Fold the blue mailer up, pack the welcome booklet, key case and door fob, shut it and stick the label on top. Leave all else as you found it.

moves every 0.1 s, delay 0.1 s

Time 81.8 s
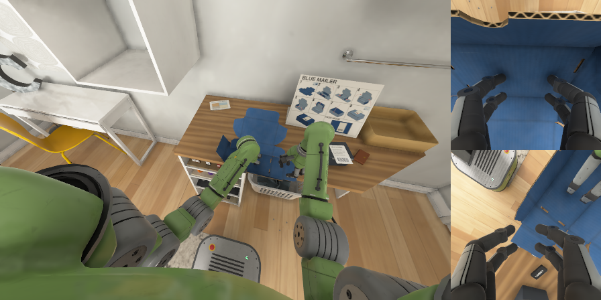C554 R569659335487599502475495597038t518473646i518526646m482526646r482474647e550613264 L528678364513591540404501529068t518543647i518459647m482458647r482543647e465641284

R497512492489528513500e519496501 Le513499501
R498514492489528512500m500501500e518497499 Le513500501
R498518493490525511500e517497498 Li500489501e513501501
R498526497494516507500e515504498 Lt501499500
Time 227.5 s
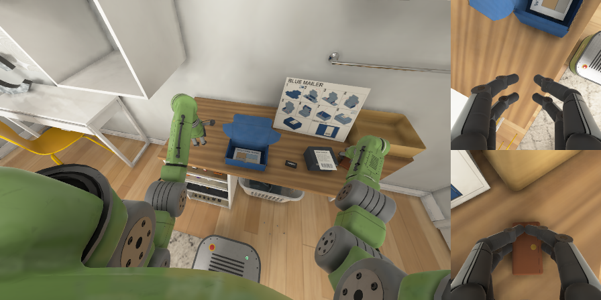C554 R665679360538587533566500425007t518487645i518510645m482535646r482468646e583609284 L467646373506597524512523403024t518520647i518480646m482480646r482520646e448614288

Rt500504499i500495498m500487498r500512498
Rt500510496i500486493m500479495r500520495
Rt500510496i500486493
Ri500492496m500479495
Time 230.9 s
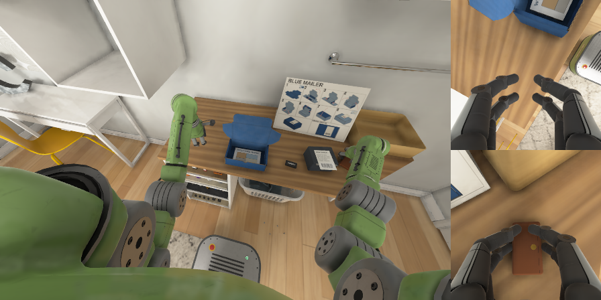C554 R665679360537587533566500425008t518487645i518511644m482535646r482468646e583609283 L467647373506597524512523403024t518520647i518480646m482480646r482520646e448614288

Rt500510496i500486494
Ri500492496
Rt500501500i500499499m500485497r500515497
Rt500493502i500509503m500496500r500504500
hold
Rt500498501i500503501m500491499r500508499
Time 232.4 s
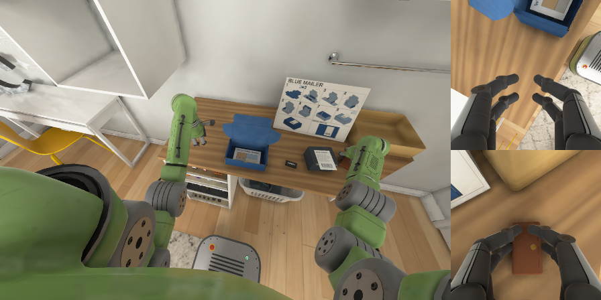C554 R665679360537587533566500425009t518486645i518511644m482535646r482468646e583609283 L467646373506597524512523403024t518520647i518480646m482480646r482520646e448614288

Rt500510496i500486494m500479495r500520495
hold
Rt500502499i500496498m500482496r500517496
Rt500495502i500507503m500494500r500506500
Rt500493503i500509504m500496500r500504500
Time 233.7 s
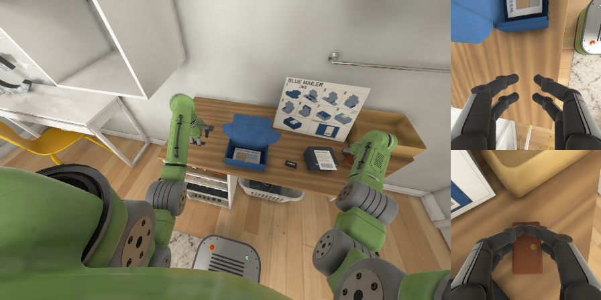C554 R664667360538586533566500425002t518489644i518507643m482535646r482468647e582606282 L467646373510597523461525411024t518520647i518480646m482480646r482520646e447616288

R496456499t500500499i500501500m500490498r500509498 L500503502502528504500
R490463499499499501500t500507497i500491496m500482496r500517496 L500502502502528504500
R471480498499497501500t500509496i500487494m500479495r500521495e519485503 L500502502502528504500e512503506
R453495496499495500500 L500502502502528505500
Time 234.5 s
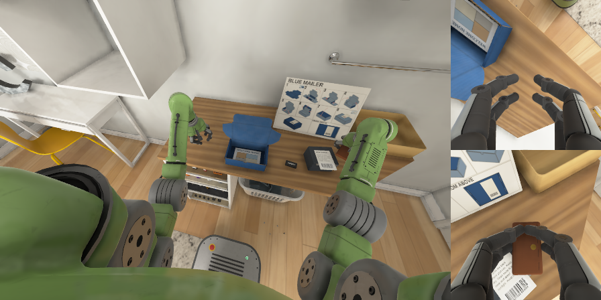C554 R638651358535586537573500432002t518489645i518507643m482535646r482468647e566607272 L469647374516597520406521474024t518520647i518480646m482480646r482520646e447620293

R446504497499494501500t500500499i500501500m500490499r500509498 L501502502504528504500
R446504497499494501500t500507497i500490495m500482496r500518495 L500503501504528504500
R445503496499494501500t500510496i500486493m500479495r500521494 L500502502505528503500
R445502496499494501500t500507497i500490495m500479495 L499502502504528503500
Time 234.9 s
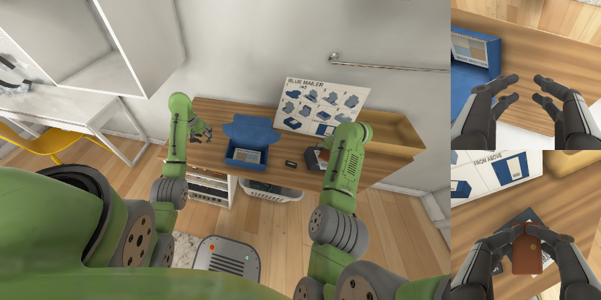C554 R616652356531586540579500438000t518492643i518504642m482534646r482468646e555610264 L470647374519596520403516517024t518520647i518480646m482480646r482520646e446621294

R445502497499494501500t500504498i500494497m500480495r500519495 L500502501504528503500
R446502497499494501500t500497501i500504502m500491498r500508498 L500502502505527504500
R446503498498494501500t500493503i500509504m500496500r500504500 L500502502505527504500
R446503499498494501500 L501502502505528503500
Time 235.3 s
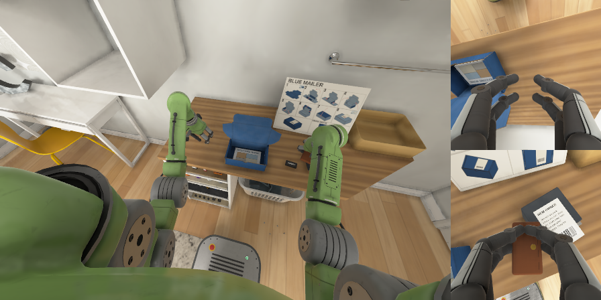C554 R593652355527587541584500445002t518489644i518507643m482534646r482467646e547611258 L471647375521596518418508556024t518520647i518480646m482480646r482520646e446622296

R446503502499494501500t500500501i500501500m500490498r500509498e503503496 L500503502506528503500e512504504
R445503504499494501500t500508497i500490495m500482496r500518496 L500503502506527503500
R446503506500493500500t500510495i500486493m500478494r500521494 L500502502506527503500
R447503508500493500500i500489495m500479495 L500502501507527503500
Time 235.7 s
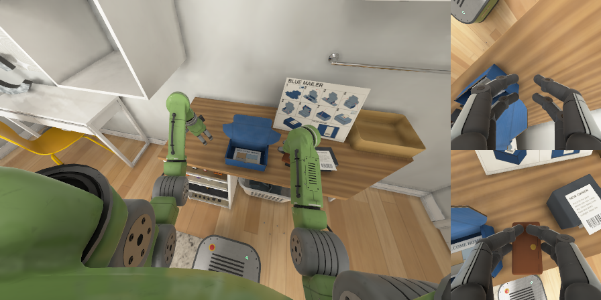C554 R571653356523587544588500453000t518492643i518505641m482534646r482468646e542613255 L471648375524595517448498585024t518520647i518480646m482480646r482520646e446625298

R448502510500493501500t500503498i500494498m500481495r500519495 L500502501507527502500
R448502512500493501500t500496502i500505503m500492499r500508499 L500502502506528502500
R449503514499492500500t500493503i500509504m500496500r500504500 L500502503506528503500
R449503515500492500500 L500503502507527503500
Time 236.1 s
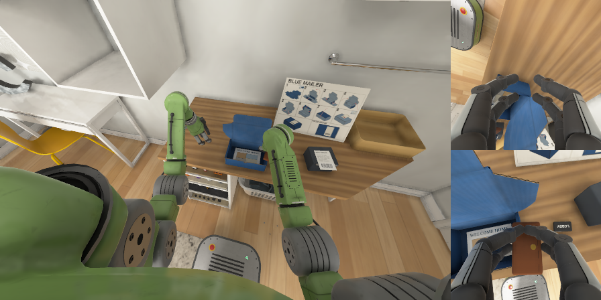C554 R549653361519587546593500463003t518488645i518507644m482534647r482467647e538612259 L472648376528595516488487598024t518520647i518480646m482480646r482520646e445626300

R450503515500493501500t500501500i500500499m500490499r500509498 L500502502507527502500
R450503515500493501500t500508496i500490495m500482496r500518495e504502500 L500502501505524502500e513493501
R450503515500493500500t500510495i500486493m500479494r500521494 L500502501503513501500
R456503513500493500500t500507497i500490496m500479495 L499502501501504501500
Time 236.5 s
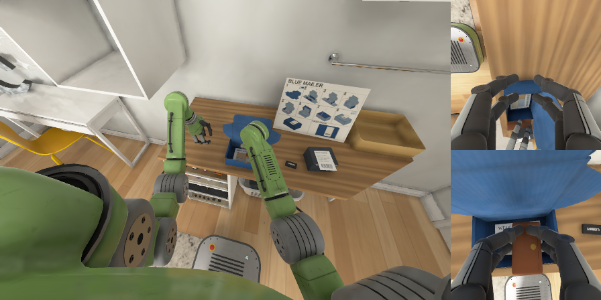C554 R527654367514586548596500473000t518492643i518504641m482534646r482468646e531612265 L473648376530594514520479596024t518520647i518480646m482480646r482520646e445627300

R475503508t500504499i500495498m500480495r500519495
R492502503t500496502i500505503m500492499r500508499
Rt500493502i500509503m500496499r500504499
Rt500494502i500508503
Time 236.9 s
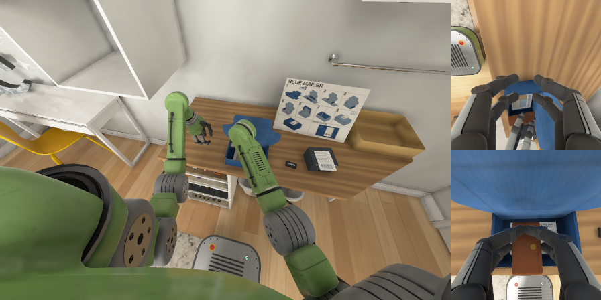C554 R521654369512586549597500476003t518489644i518508643m482534647r482467647e530612267 L473648376529595514520479596024t518520647i518480646m482480646r482520646e445627300

Rt500501500i500500501m500491498r500510498
Rt500508497i500490496m500482496r500518496
Rt500510496i500486494m500479495r500521495 L497502502
L497501503
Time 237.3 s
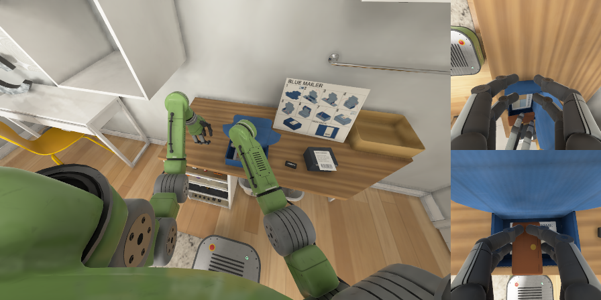C554 R521654369512586549597500476000t518492643i518505642m482534646r482468646e530612267 L473648376529595514520479596024t518520647i518480646m482480646r482520646e445627300

Rt500504498i500494497m500480495r500519495 L497500504
Rt500497502i500504502m500491499r500508499 L497500504
Rt500493502i500509503m500496500r500504499 L498501502
Rt500494502i500508503
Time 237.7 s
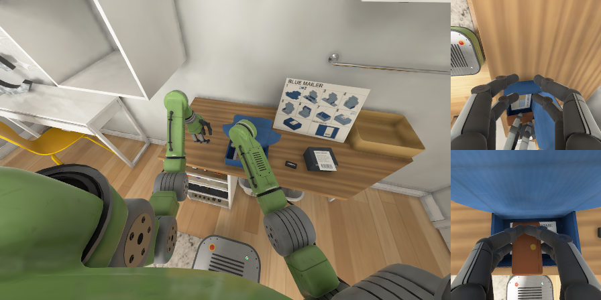C554 R521654369512586549597500476002t518489644i518507644m482534646r482468647e530612267 L472648377529595514520479596024t518520647i518480646m482480646r482520646e445626301

Rt500499500i500501500m500491498r500509498
Rt500507497i500490496m500483496r500517496
Rt500510496i500486494m500478495r500521495
Rm500479495
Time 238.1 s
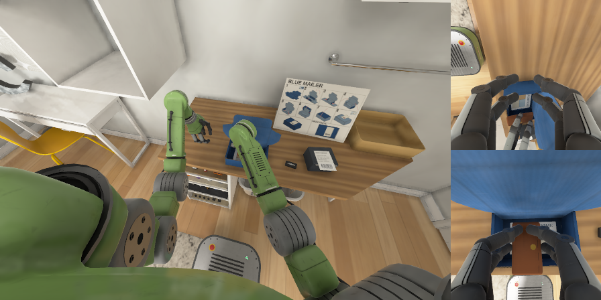C554 R521654369512586549597500476000t518492643i518504642m482534646r482468646e530612267 L472648377529595514520479596024t518520647i518480646m482480646r482520646e445626301

Rt500503499i500495498m500482496r500518496
Rt500496502i500505502m500493499r500507499
Rt500493502i500509503m500496499r500504499
Rt500495501i500507502m500495499r500505499
Rt500503499i500497499m500487498r500514498
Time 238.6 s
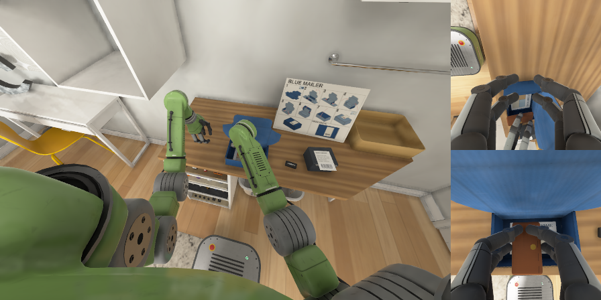C554 R521654369512586549597500476008t518486645i518510644m482534646r482467646e530612267 L472648377529595514520479596024t518520647i518480646m482480646r482520646e445626301

Rt500510496i500487494m500479495r500521495
hold
Rt500505498i500492496
Rt500498501i500502501m500489498r500511498
Rt500494503i500508504m500496500r500504500
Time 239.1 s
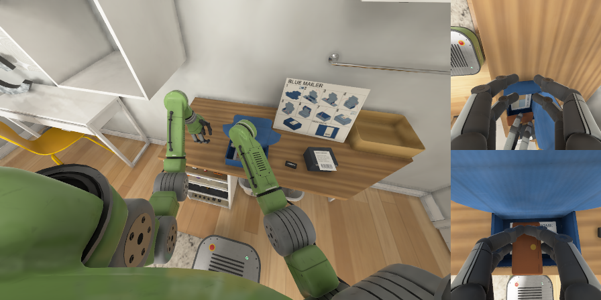C554 R521654369512586549597500476000t518491643i518504642m482534646r482468646e530612267 L472648377529595514520479596024t518520647i518480646m482480646r482520646e445626301

Ri500508503r500504499
Rt500498501i500503501m500492499r500508499
Rt500506497i500492496m500484496r500516496
Rt500510496i500486494m500478495r500521495
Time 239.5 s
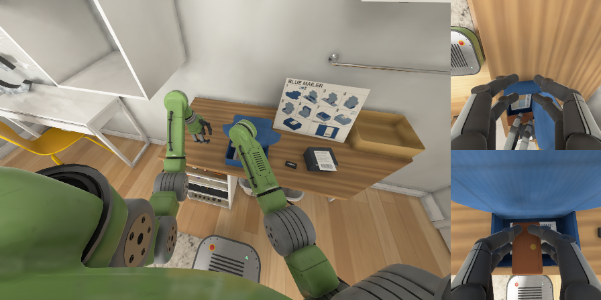C554 R521654369512586549597500476004t518489645i518509644m482534646r482468647e530612267 L472648377529595514520479596024t518520647i518480646m482480646r482520646e445626301

Ri500489495m500479495r500521494
Rt500504498
Rt500498500i500502501m500489498r500511497
Rt500493502i500509503m500496500r500504499
hold
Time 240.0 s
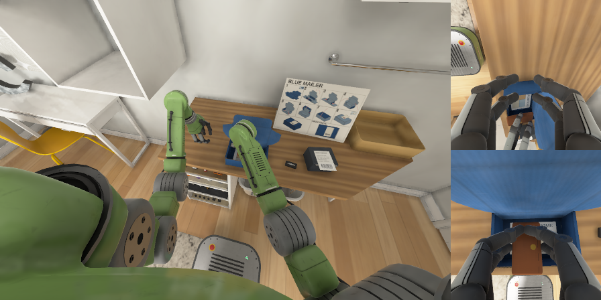C554 R521654369512586549597500476001t518489644i518506643m482534646r482467646e530612267 L472648377529595514520479596024t518520647i518480646m482480646r482520646e445626301

Rt500499501i500503501m500492499r500508499
Rt500506498i500492497m500484497r500516497
Rt500510496i500486494m500479495r500521495
hold
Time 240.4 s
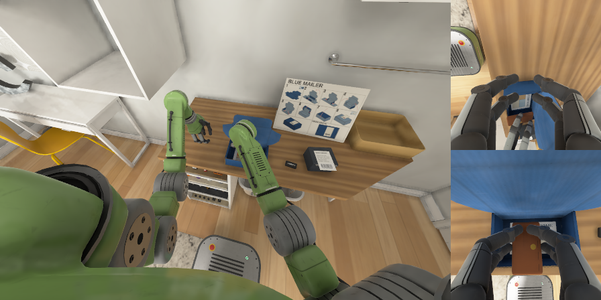C554 R521654369512586549597500476000t518492643i518505642m482534647r482468646e530612267 L472648377529595514520479596024t518520647i518480646m482480646r482520646e445626301

Ri500493497
Rt500498501i500502501m500489498r500511498
Rt500493502i500509503m500496499r500504499
Rt500494502
Rt500499501i500503502m500492499r500508499
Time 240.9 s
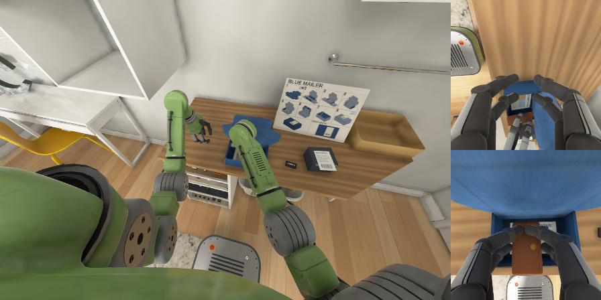C554 R521654369512586549597500476008t518487645i518510644m482535647r482467646e530612267 L472648377529595514520479596024t518520647i518480646m482480646r482520646e445626301

Rt500507498i500492497m500484497r500516497
Rt500510496i500486494m500478495r500521495
R498502502m500479495
R499512506
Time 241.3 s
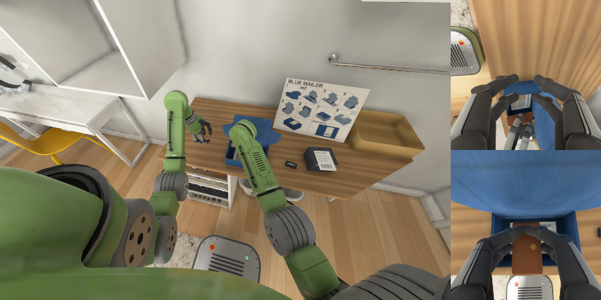C554 R521654369512586549597500476000t518492643i518504642m482534646r482468646e529612267 L472648377529595514520479596024t518520647i518480646m482480646r482520646e445626301

R501529513499499500500t500497501i500503501m500490498r500509498
R501537514t500493502i500509503m500496499r500504499
R500534509i500508503
R499530504t500499501i500502501m500491499r500509499
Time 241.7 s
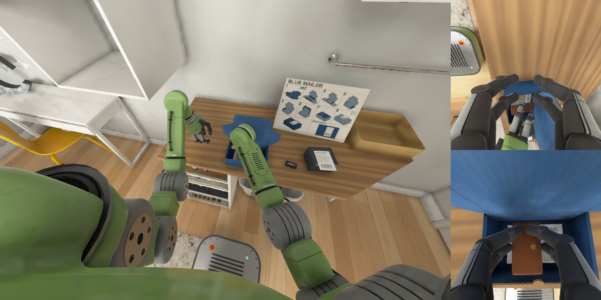C554 R522667373511587548597500477008t518487645i518510644m482535646r482467646e529615271 L472648377529595514520479596024t518520647i518480646m482480646r482520646e445626301

R499528502t500507497i500491496m500483496r500517496
R499523501t500510496i500486494m500479495r500521495
R498518500m500479495
R498512501t500501499i500497498m500482496r500518495
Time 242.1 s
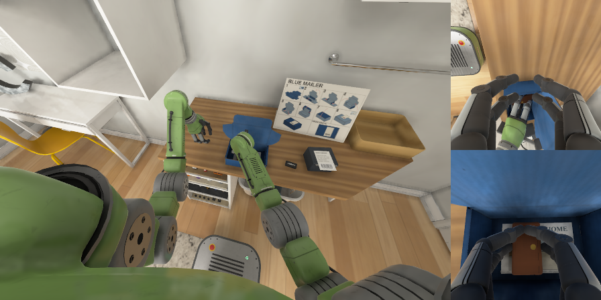C554 R522677373511587548597500477000t518492643i518504642m482534646r482468646e529618271 L472648377529595514520479596024t518520647i518480646m482480646r482520646e445626301

R498506501t500488503i500513504m500492499r500507499
Rt500474503i500530505m500501500r500497500
Rt500473503i500532504m500504500r500494500
Rm500504500r500494500
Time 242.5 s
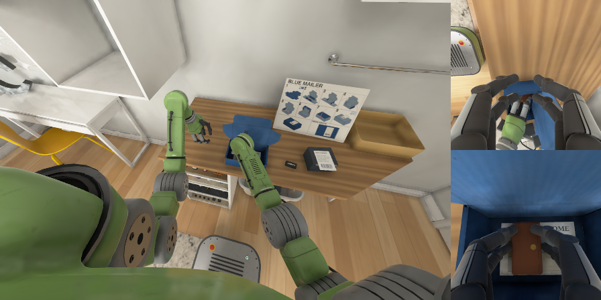C554 R522677374511587549597500477042t518469646i518527646m482535646r482466646e529618271 L472648377529595514520479596024t518520647i518480646m482480646r482520646e445626302

Ri500511500m500504500r500494500
Rm500504501r500495501
Rm500504501r500496501
Rm500504501
Rm500504501
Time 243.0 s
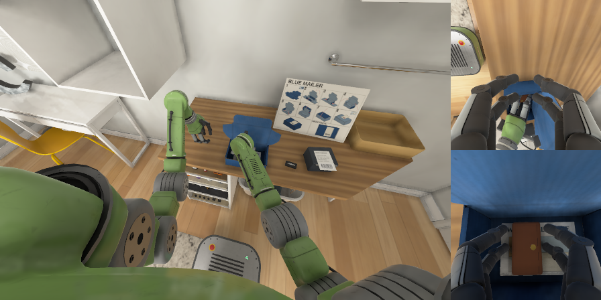C554 R522677374511587549597500477059t518462646i518538646m482537646r482461647e529618271 L472648377529595514520479596024t518520647i518480646m482480646r482520646e445626301

R499499500
R499491500
R498476501m500501500r500501500
R498464500500500499500m500498500r500502500
R496459494
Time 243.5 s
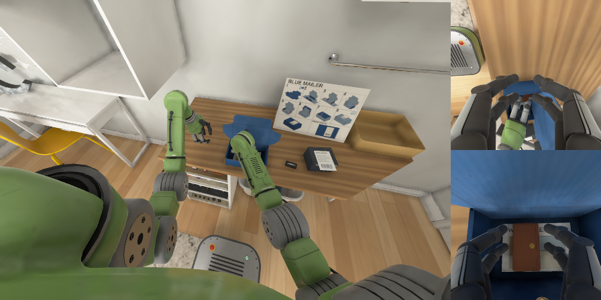C554 R522669373511587549597500477060t518462647i518538646m482540647r482460647e529615270 L472648377529595514520479596024t518520647i518480646m482480646r482520646e445626301

R495461487m500499500r500501500
R505472480496494498500t500501500i500499500m500499499r500501499e517503478 Le514496499
R522488476491484495500t500505500i500493500m500493499r500507499
R533499474488477493500t500502500i500498500m500497500r500502500
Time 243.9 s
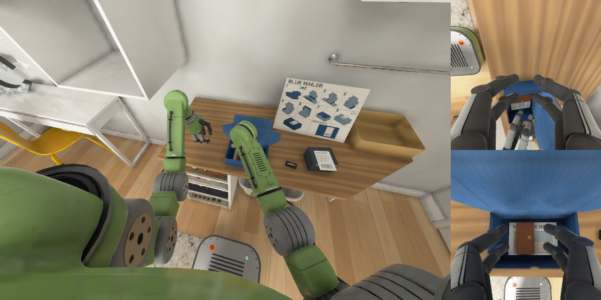C554 R524654366510588547599497484059t518463647i518537646m482538647r482462646e532613265 L472647377529595514520480596024t518520647i518480646m482480646r482520646e445625301

R537501473488475492500t500505499i500493499m500493499r500507499
R537502473488475492500t500499500i500502500m500501500r500499500
R536501474488475493500
R536501478488475493500 L498502501
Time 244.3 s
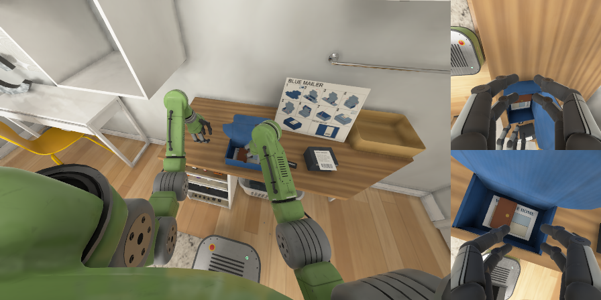C554 R540654354505594535597487522051t518466646i518533646m482534646r482466646e538612259 L472647377529595514520479596024t518520647i518480646m482480646r482520646e445625301

R536501484488474493500
R537502490488474494500
R538502496488474496500
R539502502489474497500
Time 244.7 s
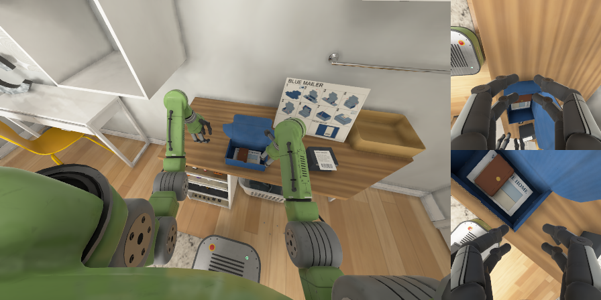C554 R557654347503598521579485560055t518465647i518536646m482536646r482465646e543610263 L472647377529595514520479596024t518520647i518480646m482480646r482520646e445625302

R539500508490474498500
R539503511490474498500
R539506513490475498500
R536517514493481499500
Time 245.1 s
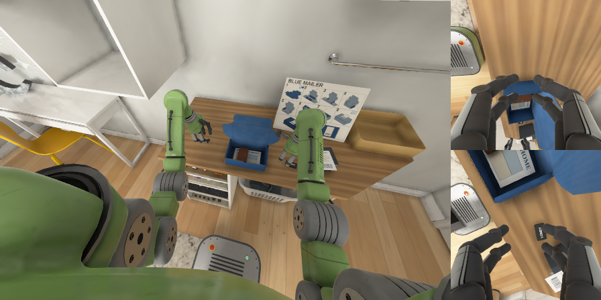C554 R574655351500600505549495587055t518465647i518536646m482536646r482464646e551605277 L472647377529595514520479596024t518520647i518480646m482480646r482520646e445625301

R530531515497490499500
R519530510499497499500
R507515504
Re514520499
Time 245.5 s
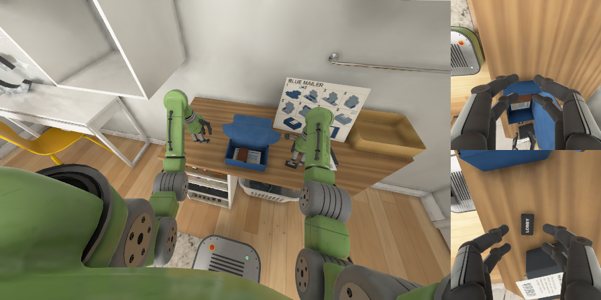C554 R586666355499600499536501593055t518464647i518536646m482536646r482464646e555607283 L472647377529595514520479596024t518520647i518480646m482480646r482520646e444625301

hold
hold
R498503499
R497516500500502500500
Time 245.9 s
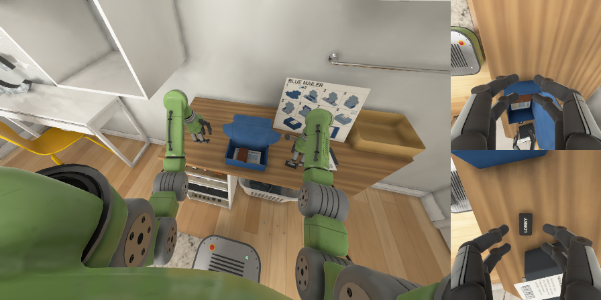C554 R586666356500600500537500593055t518464647i518536646m482536646r482464646e556610284 L472647377529595514520479596024t518520647i518480646m482480646r482520646e445625301

R497528500500503500500
R497530499500502500500
R498526499
R498521499
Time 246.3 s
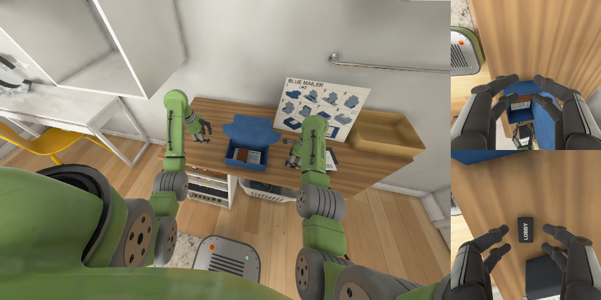C554 R585677356500600500539500592055t518464647i518536646m482536646r482464646e555615283 L472647377529595514520479596024t518520647i518480646m482480646r482520646e445625301

R498515499
R498508499
hold
Rt500505500i500495500m500495500r500505500
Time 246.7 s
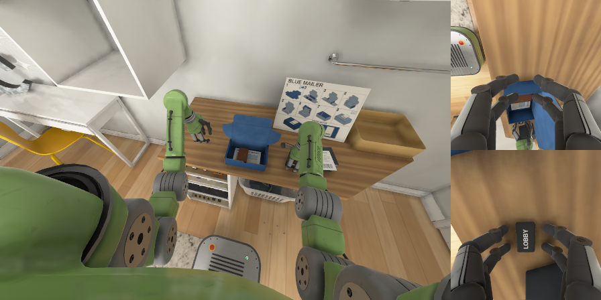C554 R586682356500600500539500592055t518464647i518536646m482536646r482464646e556616283 L472647377529595514520479596024t518520647i518480646m482480646r482520646e445625301

Rt500511500i500489500m500489500r500511500
Rt500512500i500488500m500488500
Rt500512500i500488500m500488500r500511500
Rt500511500i500488500m500489500r500511500
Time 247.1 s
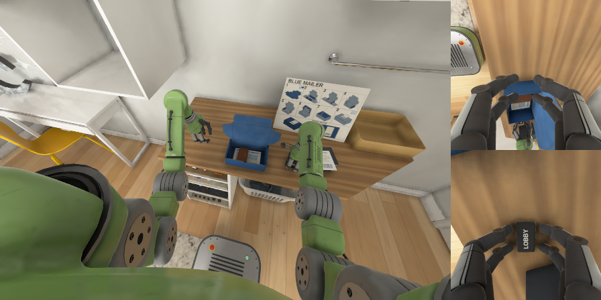C554 R586682356500600500539500592035t518475647i518526646m482526646r482473646e556616283 L472647377529595514520479596024t518520647i518480646m482480646r482520646e445625301

Rt500501500i500493500m500491500r500511500
Rt500505498i500494498m500495498r500504499
Rt500510496i500487495m500488495r500511496
Rt500515494i500482493m500483493r500517493
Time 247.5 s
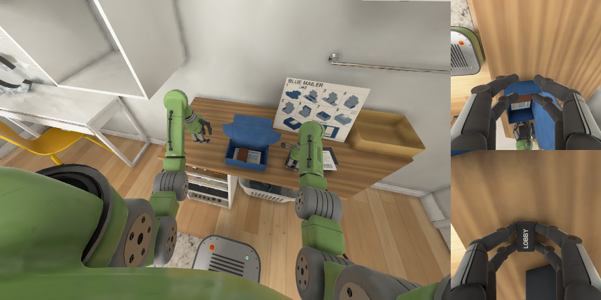C554 R586681356500600500539500592030t518477647i518523647m482522647r482476647e556616283 L472647377529595514520479596024t518520647i518480646m482480646r482520646e445625301

Rt500514495
Rt500513495
hold
Rr500516495
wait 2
R498496499
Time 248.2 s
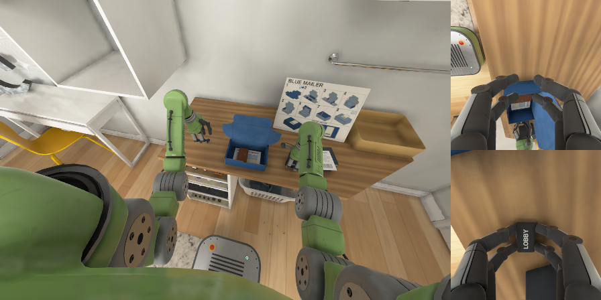C554 R586682356500600501539499592029t518478646i518523646m482522646r482477646e556617283 L472647377529595514520479596024t518520647i518480646m482480646r482520646e445625301

R498488499
R498475500
R498465499
R498456499
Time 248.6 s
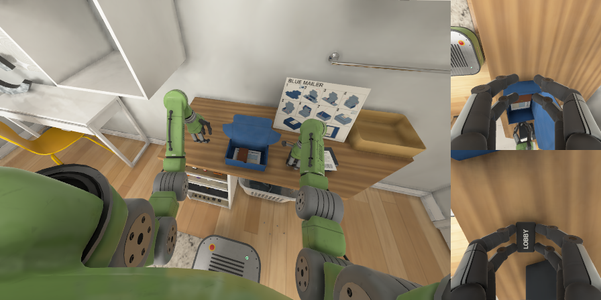C554 R586674355500600501539499592029t518478646i518523646m482522646r482477646e555612283 L472647377529595514520479596024t518520647i518480646m482480646r482520646e445625301

R494455499499498500500
R478468497499488500500
R462482494499477500500
R454489491499472500500t500512496m500490497r500510497
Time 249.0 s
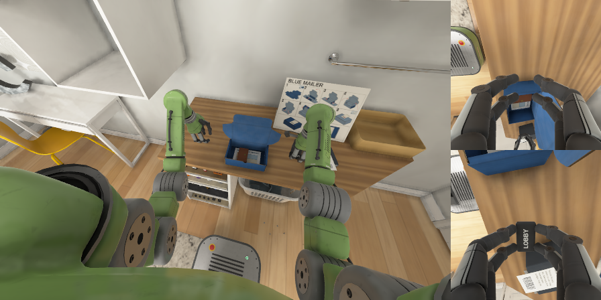C554 R580658354500600501528499596029t519478646i518523646m482512643r482487643e551607281 L472647377529595514520479596024t518520647i518480646m482480646r482520646e445625301

R452490491499471500500
R452491492499471500500
R454491493499471500500e496505491
R457493495499471500500
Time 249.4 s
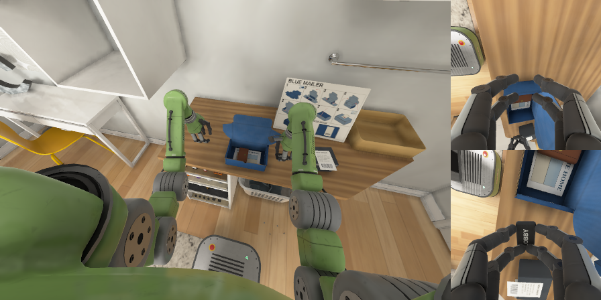C554 R560653351501600501485499599029t519478646i518523646m482507642r482492642e544608276 L472647377529595514520479596024t518520647i518480646m482480646r482520646e445625301

R461495498499471500500
R466498503499471500500
R471500507499471501500
R477503510499471501500
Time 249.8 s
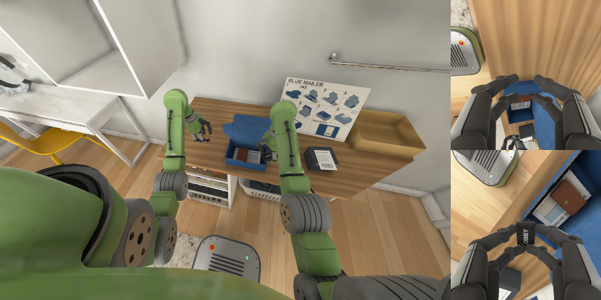C554 R545651350501600501444500583029t519478646i518523646m482507642r482492642e538608278 L472646377529595514520479596024t518520647i518480646m482480646r482520646e445625301

R482505513500471500500
R486507516500471500500
R489509518500472500500
R490510519500472500500
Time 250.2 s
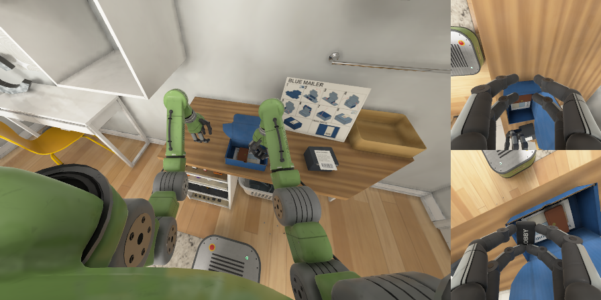C554 R538653356500600500414500551029t519478646i518523646m482507642r482492642e536609284 L472647377529595514520479596024t518520647i518480646m482480646r482520646e445625301

R491509518500474501500
R495506512501484501500e513510504 Le514495499
R498503504501494500500e515510497 Le514494499
R499501500
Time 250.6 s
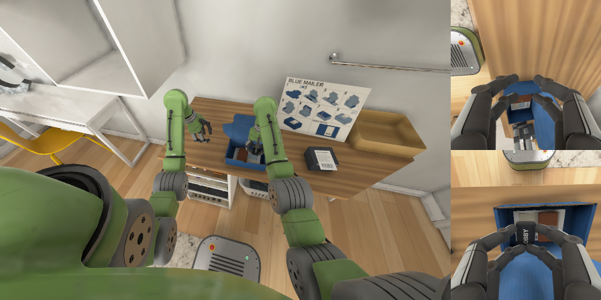C554 R535655361499600500403499523029t519478646i518523646m482507642r482492642e535611288 L472646377529595514520480596024t518520647i518480646m482480646r482520646e445624301

hold
hold
hold
R499501502
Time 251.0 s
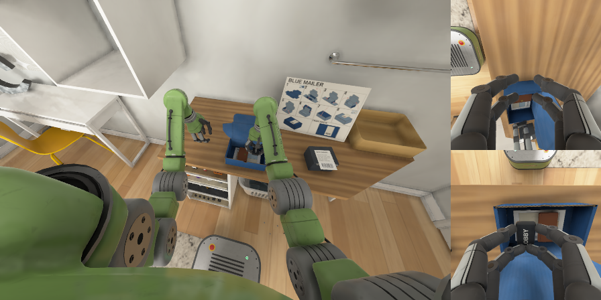C554 R535655361500600500403500523029t519478646i518523646m482507642r482492642e535611289 L472646377529595514520479596024t518520647i518480646m482480646r482520646e445624301

R500501502
hold
hold
R499501501
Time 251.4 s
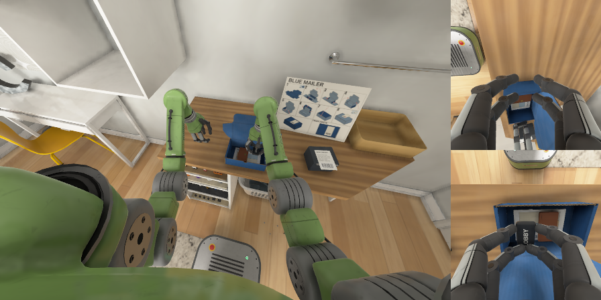C554 R536655362500600500403500523029t519478646i518523646m482507642r482492642e535611289 L472646377529595514520479596024t518520647i518480646m482480646r482520646e445624301

hold
R499507504504500499500
R501518508511501497500
R501527509512501496500
R501531507509500497500e514524479
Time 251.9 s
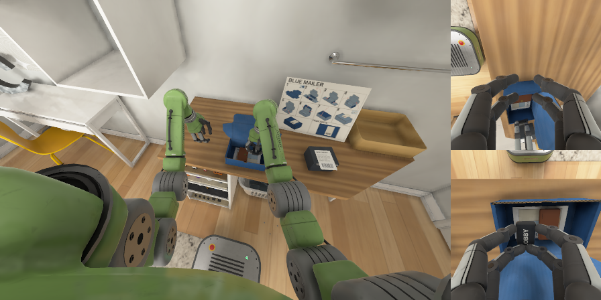C554 R536660364502599510403500523029t519478646i518523646m482507642r482492642e535619285 L472646377529595514520479596024t518520647i518480646m482480646r482520646e445624301

R500533505506500499500
R499533503
R499528502
R499520501
